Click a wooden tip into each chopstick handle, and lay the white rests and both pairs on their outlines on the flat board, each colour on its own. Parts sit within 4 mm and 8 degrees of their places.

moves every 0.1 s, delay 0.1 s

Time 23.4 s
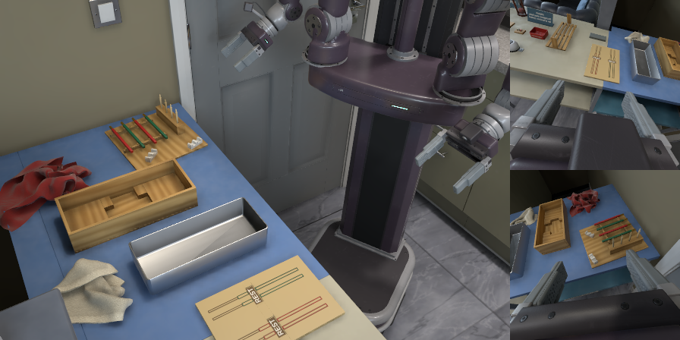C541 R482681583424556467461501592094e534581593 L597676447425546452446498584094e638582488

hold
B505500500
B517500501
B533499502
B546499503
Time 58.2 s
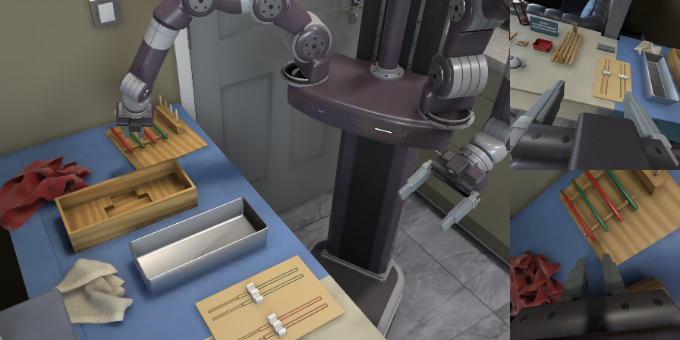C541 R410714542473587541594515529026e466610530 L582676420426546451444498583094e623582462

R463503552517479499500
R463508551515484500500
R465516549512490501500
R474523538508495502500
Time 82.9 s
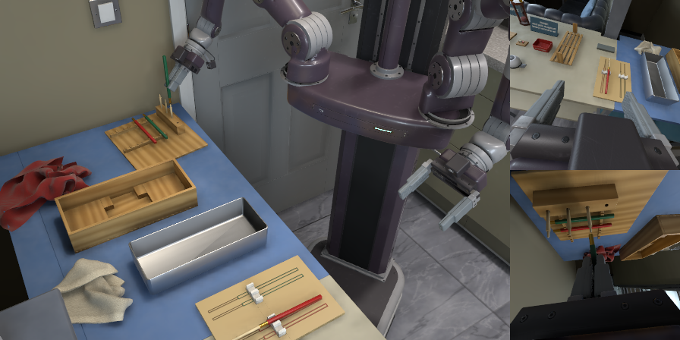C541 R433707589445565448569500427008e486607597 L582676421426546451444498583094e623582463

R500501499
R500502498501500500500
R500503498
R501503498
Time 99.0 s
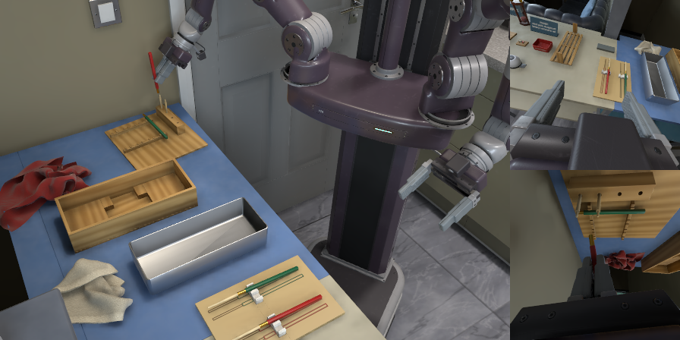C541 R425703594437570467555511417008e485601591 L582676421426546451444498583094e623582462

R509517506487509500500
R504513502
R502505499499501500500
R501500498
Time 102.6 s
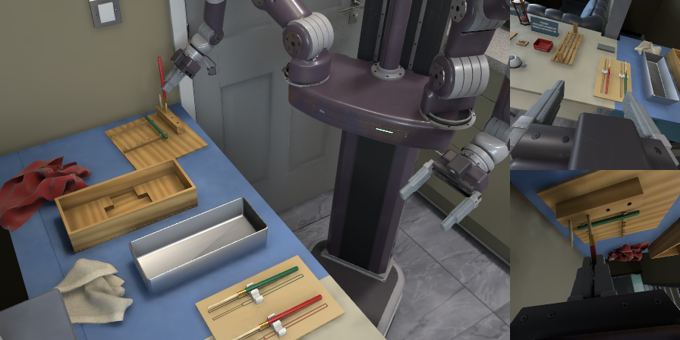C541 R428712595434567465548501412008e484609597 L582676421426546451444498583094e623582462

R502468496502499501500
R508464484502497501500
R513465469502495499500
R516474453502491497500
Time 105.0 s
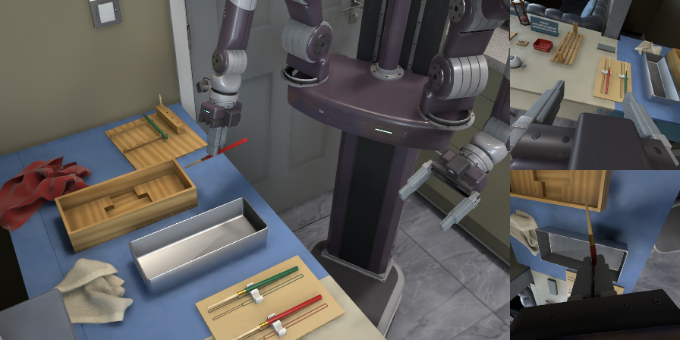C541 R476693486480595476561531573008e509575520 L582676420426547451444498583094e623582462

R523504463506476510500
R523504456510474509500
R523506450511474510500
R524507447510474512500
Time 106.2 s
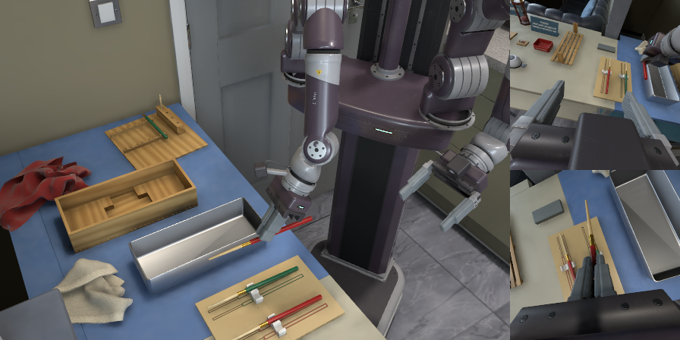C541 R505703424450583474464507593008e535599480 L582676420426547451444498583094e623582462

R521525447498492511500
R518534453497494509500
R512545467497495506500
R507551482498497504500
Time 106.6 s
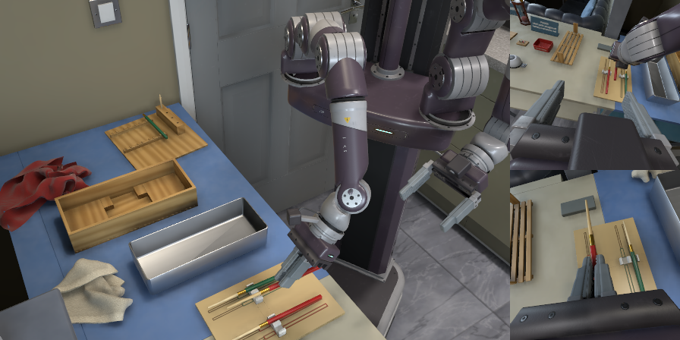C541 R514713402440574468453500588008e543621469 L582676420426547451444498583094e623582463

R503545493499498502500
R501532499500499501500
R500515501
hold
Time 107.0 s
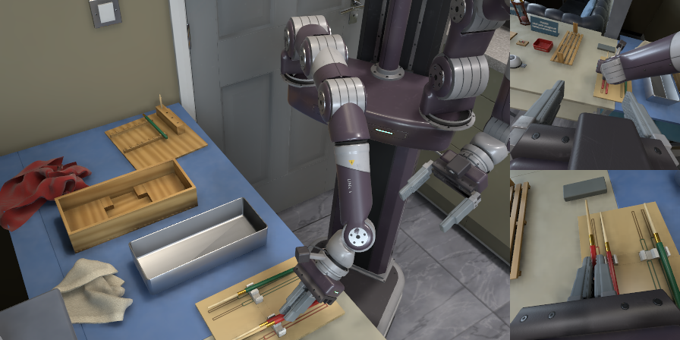C541 R516731397438571466451499587008e545642466 L582676420426547451444498583094e623582463

R499500501
hold
R499501502
R499506503499500499500
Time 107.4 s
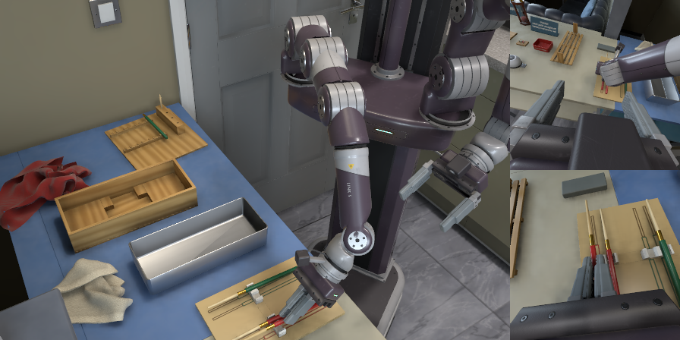C541 R516733397438571466451499587008e545643466 L582676420426546451444498583094e623582463

R499510504
R499510503499499499500
R499508502
R499506502
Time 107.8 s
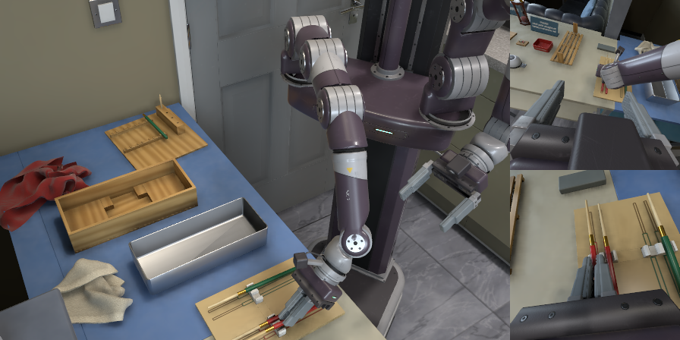C541 R516736398439571465450500587008e545645466 L582676420426546451444498583094e623582462

R500505502
R500503501
hold
R499500501
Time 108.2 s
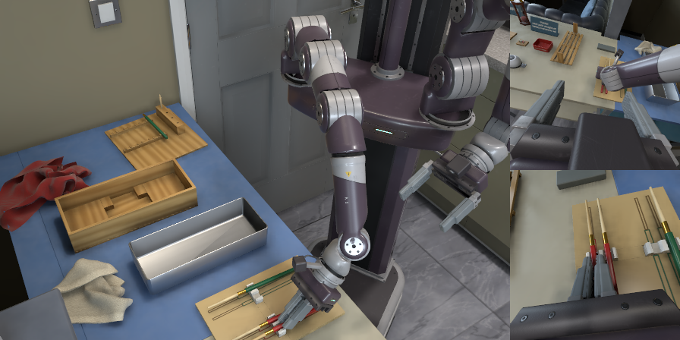C541 R516739398439571465450501587008e545648466 L582676420426546451444498583094e623582462

hold
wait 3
R500499502
R499499503
hold
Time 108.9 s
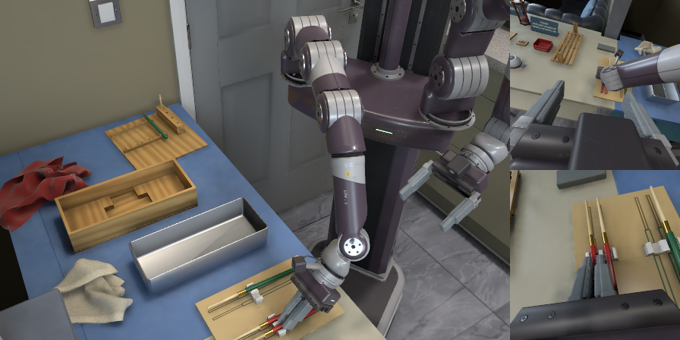C541 R515739398440571465450501587008e545648466 L582676420426546451444498583094e623582462

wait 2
R500499500
R501499499
hold
R500500501500500500510
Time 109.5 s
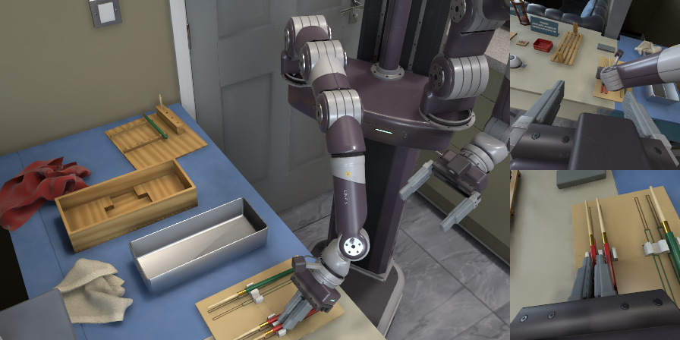C541 R515739398439571465450501587008e545648466 L582676420426546451444498583094e623582462

R500500501500501500505
R499498501
R499491501499500500500
R499483502
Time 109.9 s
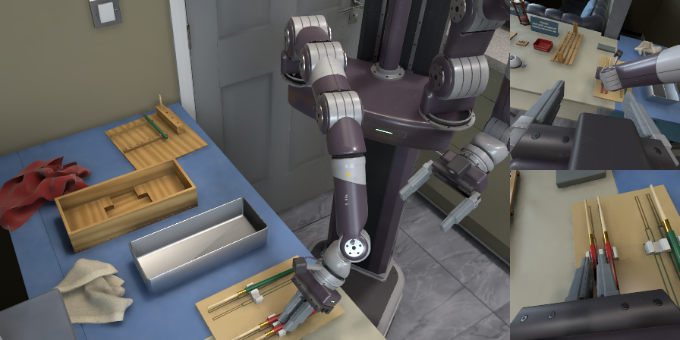C541 R516739398439571465451500587013e545648466 L582676420426546451444498583094e623582462

R498475505
R495471511500501500513
R485474527500503500500
R475480545501506499500
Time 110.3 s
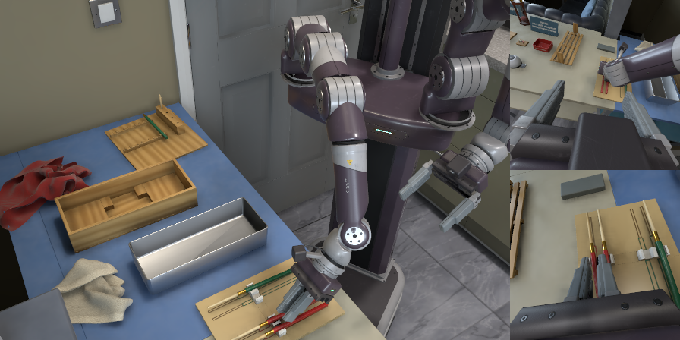C541 R515730399439571464450501587026e544638467 L582676420426546451444498583094e623582462

R469486557501509499500
R466490561500512499500
R466493562500514500500
R466495562501515500500
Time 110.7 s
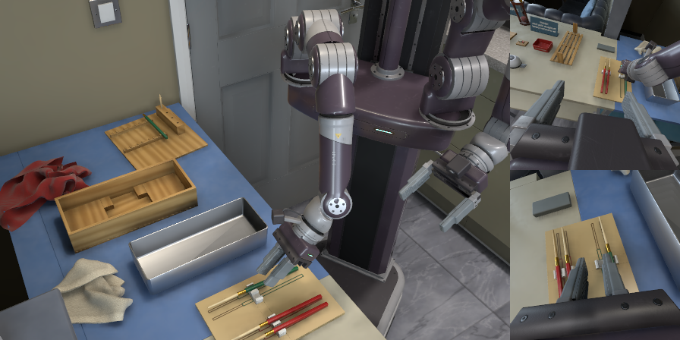C541 R503724420437572471460502592026e538622471 L582676420426546451444498583094e623582462

R466496562501516499500
R466497562501516499500
R466498563501516499500
R467498563500516500500
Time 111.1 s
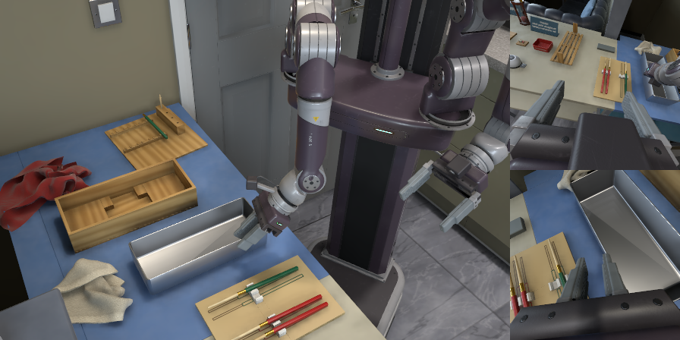C541 R487722448433573487483502599026e527613477 L582676420426546451444498583094e623582462

R467498562500516500500
R467498562501516500500
R468499563501516499500
R468499563500516499500
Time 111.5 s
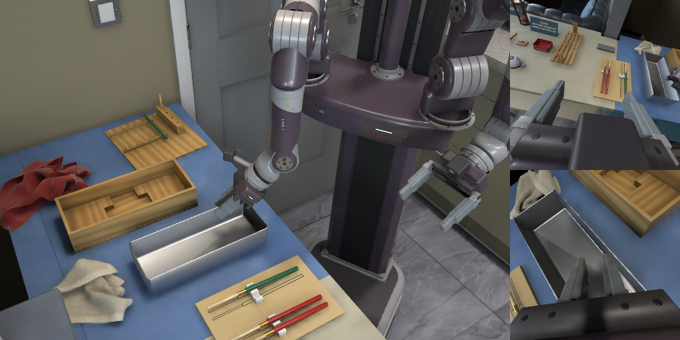C541 R474721473432574502505502600026e515610484 L582676420426546451444498583094e623582462

R468499562500516499500
R469499562501515500500
R469499562501515500500
R469500562500516500500
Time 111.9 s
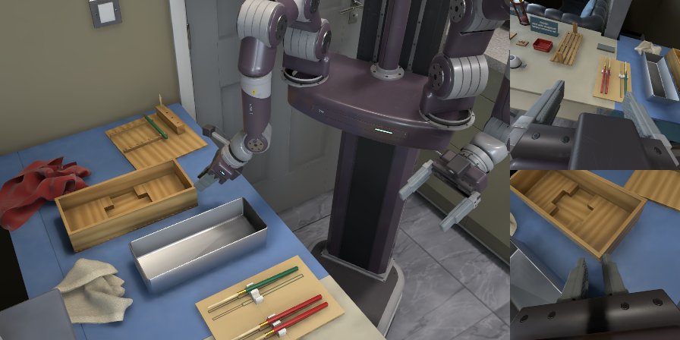C541 R462721495435575514524502597026e503609492 L582676420426546451444498583094e623582462

R469500562500516500500
R469499562501515500500
R469499561501515499500
R469499561500516499500
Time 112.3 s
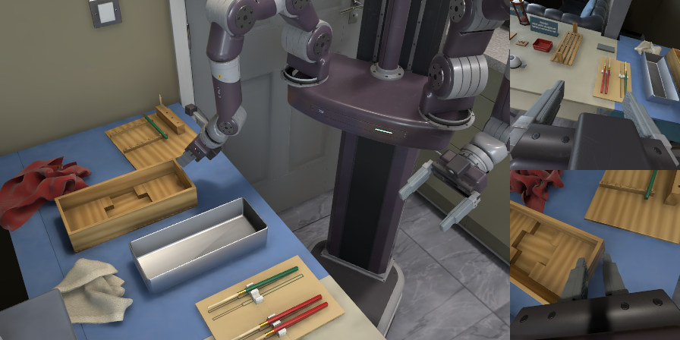C541 R447722524441575530547501588026e483609512 L582676420426546452444498583094e623582462

R470499561500516500500
R470499561501515500500
R470500561501515500500
R470500561501515500500
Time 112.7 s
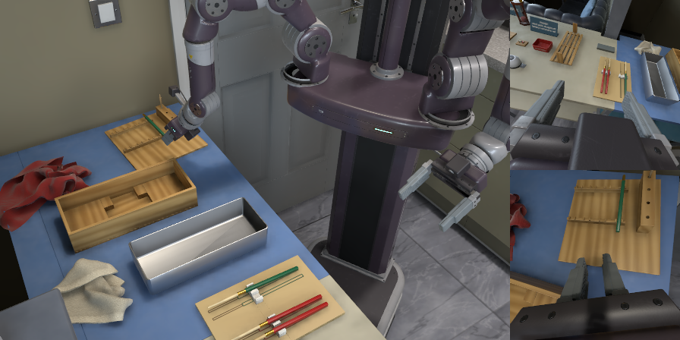C541 R436722546449576540563501578026e475609526 L582676420426546451444498583094e623582462

R470500560500514500500
R470501560500513500500
R470502559501510500500
R472504555501507500500
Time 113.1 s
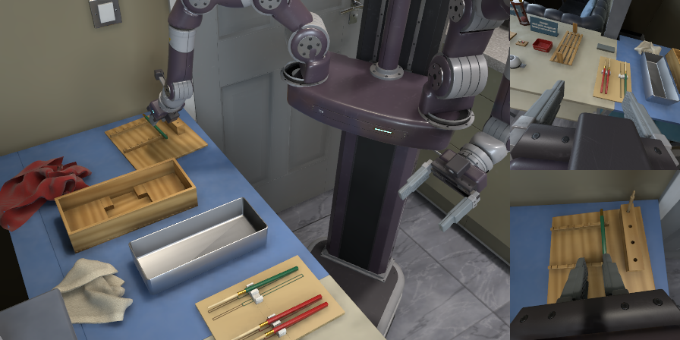C541 R423722571459577549577501564026e468612543 L582676420426546451444498583094e623582462

R479509542500504500500
R486513527
R493509513
hold
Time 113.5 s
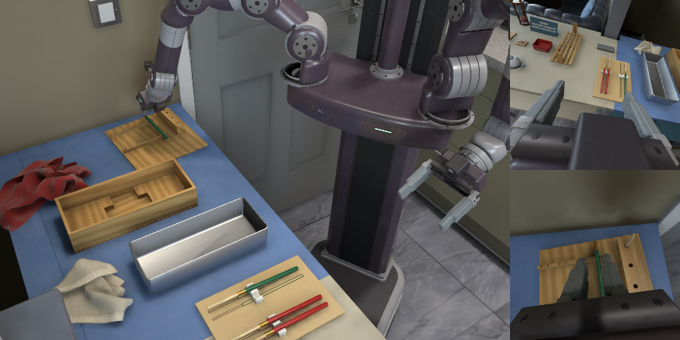C541 R414727589463577552581500558026e464619554 L582676421426546451444498583094e623582462

hold
Re490498500
Re490498500
hold
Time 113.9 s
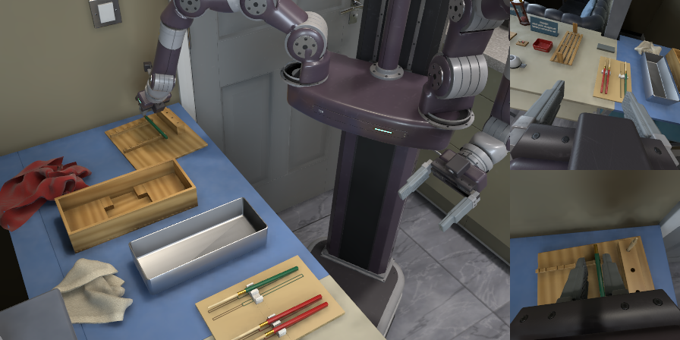C541 R413727590463577552581500558026e463620555 L582676421426546451444498583094e623582462

hold
R502499499
hold
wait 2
R502506500
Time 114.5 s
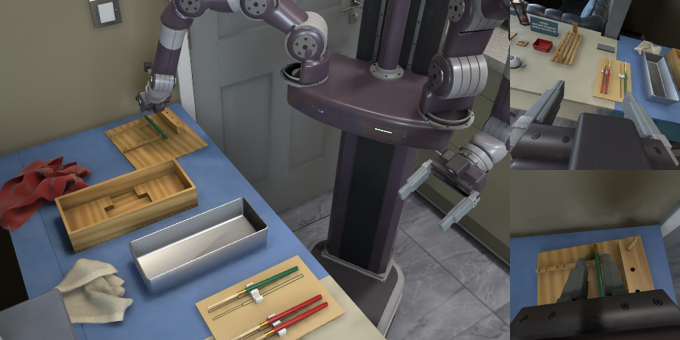C541 R413727589463577552581500558026e464620555 L582676420426546451444498583094e623582462

R503513499501501501500
R503517499
R502516499
R501513500
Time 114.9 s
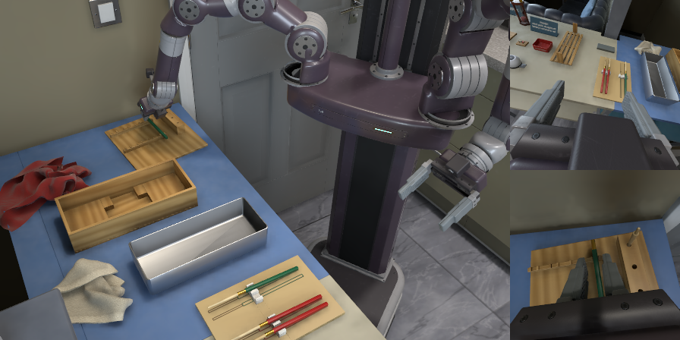C541 R414734589463576553582500558026e462626554 L582676420426547451444498583094e623582462

R501509500499500500490
R501506500
R501504500
R501502500
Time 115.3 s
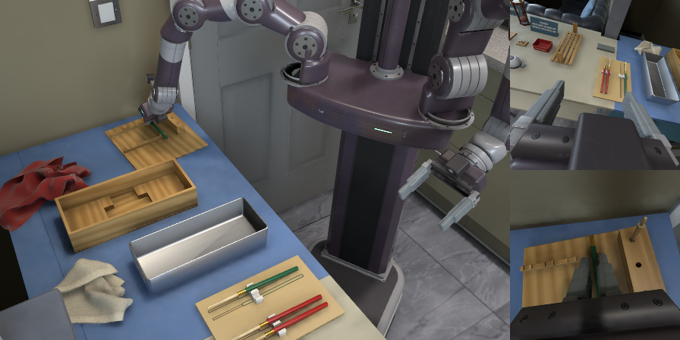C541 R414737589463577552582500558016e462629555 L582676421426546451444498583094e623582462

hold
hold
R501499500500500500484
hold
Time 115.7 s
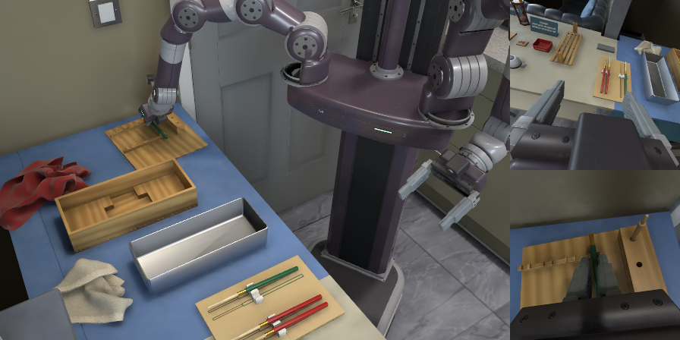C541 R414738589463577552582500558015e462629555 L582676421426546451444498583094e623582462

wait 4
R501500500
hold
hold
R501493500
R501486500499501501500
R499477499494505503500
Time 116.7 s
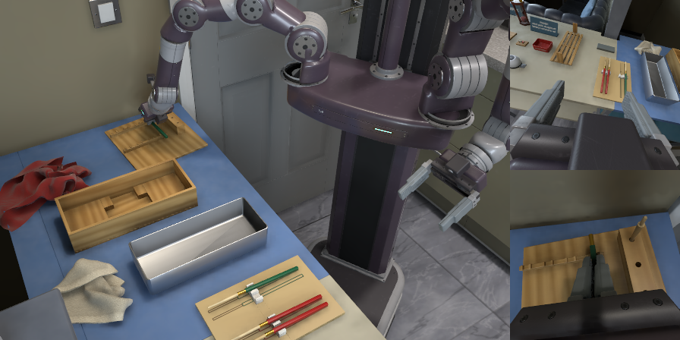C541 R414736589463577552582501558008e462629555 L582676421426547451444498583094e623582462

R498472498488510506500
R496470498480517509500
R495472498474522512500
R495472499470524513500
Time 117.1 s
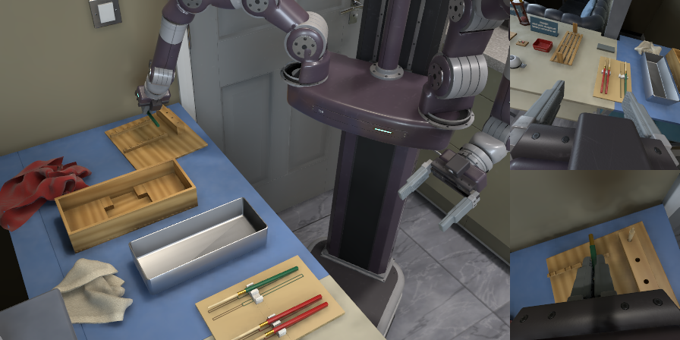C541 R412726588463583542590520540008e465618557 L582676420426546451444498583094e623582462

R496472501470525513500
R499472504470525513500
R502473506470525513500
R505475508469525512500
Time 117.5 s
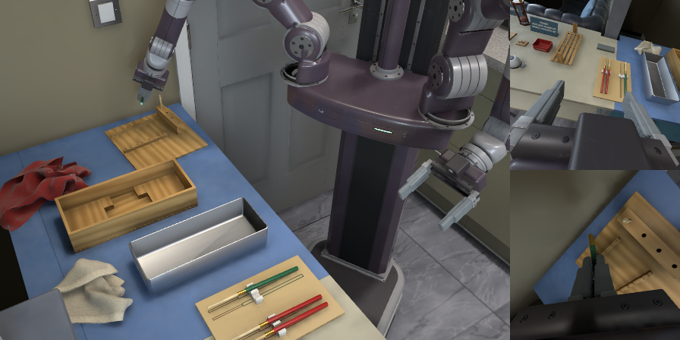C541 R411715589457588519589545492008e472607564 L582676421426546451444498583094e623582462

R507478509469525511500
R509481511469525511500
R512483513469525511500
R514485514469525510500
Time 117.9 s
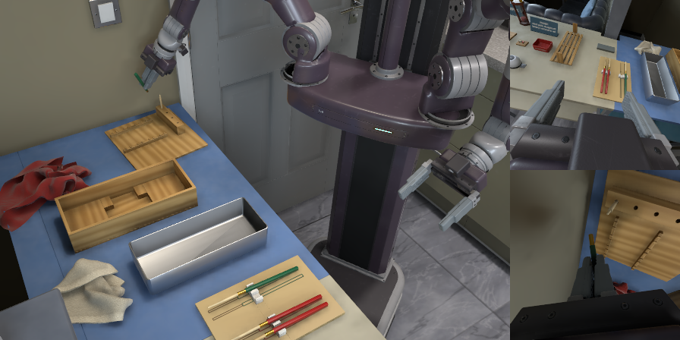C541 R414706593446584498569543442008e480601574 L582676421426546451444498583094e623582462

R515488515469524510500
R517494515470524510500
R517499515471523509500
R512508512478517506500
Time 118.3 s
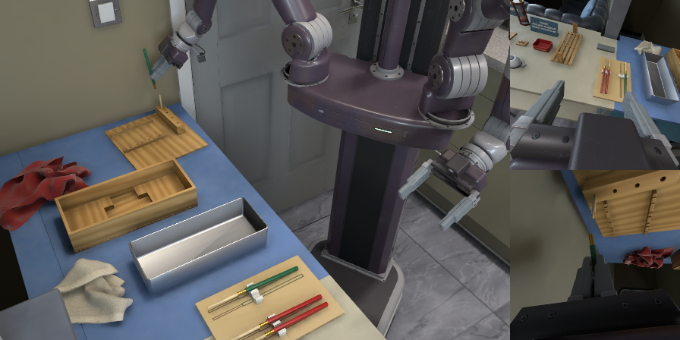C541 R421702601429569484533512406008e488603587 L582676421426546451444498583094e623582462

R507517507486510503500
R503513503493505502500
R501505500
hold
